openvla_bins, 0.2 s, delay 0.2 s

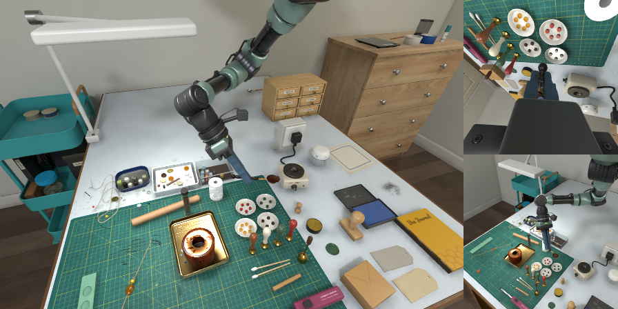R 40 62 605, 54 75 38, -2 -44 90, 7. Camera 554, 0 -78 -62

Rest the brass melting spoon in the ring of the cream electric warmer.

142 123 135 130 106 111 0
